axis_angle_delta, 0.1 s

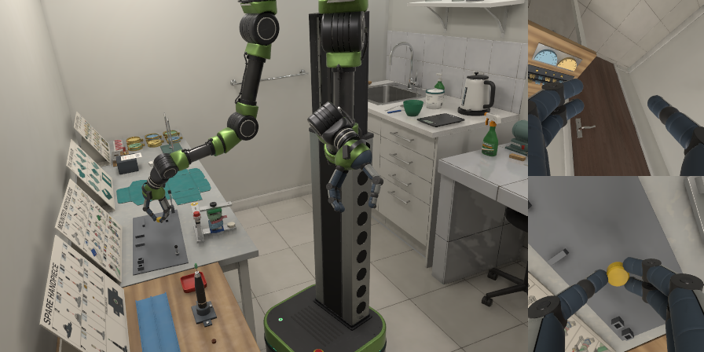R 573 -322 901, 1 0 -100, -68 73 -1, 15, tips 0 -17 145, 12 16 146, -12 16 146. L 388 562 1228, 41 46 -79, -38 87 31, 67, tips 0 42 145, 12 -42 147, -12 -41 147. Base. Camera 1051 1188 1705, -51 -76 -40, -81 58 -8

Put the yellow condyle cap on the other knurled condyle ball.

right position: -6.5 1.4 4.4; rotation: -0.01 0.05 -1.00 5.8; gripper: 0.0; thumb: 0.0 0.8 -0.3; index: 0.0 -0.6 -0.2; middle: 0.0 -0.6 -0.2
left position: 0.0 0.0 0.0; rotation: -0.67 -0.71 -0.22 0.1; gripper: 6.7; thumb: 0.0 0.0 0.0; index: 0.0 0.0 0.0; middle: 0.0 0.0 0.0
